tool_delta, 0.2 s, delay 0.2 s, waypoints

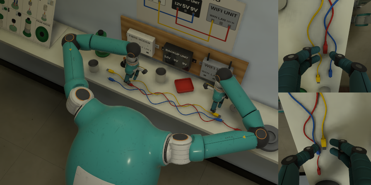R 374 1507 987, 1 100 -5, 51 3 86, 23, tips 0 -21 146, 12 19 146, -12 19 146. L -40 1514 1165, -6 100 4, -52 0 -85, 20, tips 0 19 146, 12 -18 146, -12 -18 146. Base. Camera 1567, 0 81 58, 100 0 0

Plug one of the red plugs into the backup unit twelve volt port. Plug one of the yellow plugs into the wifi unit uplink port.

R501496533500500500499t500500499i500500500m500500500 L505503529500500500499i500500500m500500500 B499500500
